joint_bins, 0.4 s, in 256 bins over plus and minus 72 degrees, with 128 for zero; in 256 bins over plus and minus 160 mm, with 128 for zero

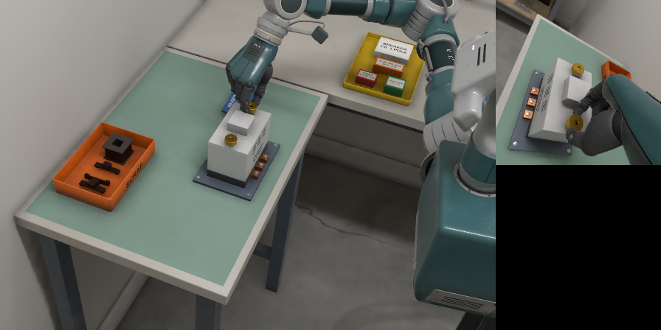R joints 129 79 -118 107 123 -69 -40, 454 -273 125, -1 0 -100, 43 90 0, 9, tips 14 30 124, 16 64 125, 6 45 63, -10 43 56, -22 42 51. Torso joints 527. Base. Camera 294 740 977, 11 -70 -71, -97 -22 7

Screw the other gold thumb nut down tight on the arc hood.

134 135 129 154 71 130 231 0 128 128 128 128 128 128 128 128 128 128 128 128 128 128 128 128 128 128 128
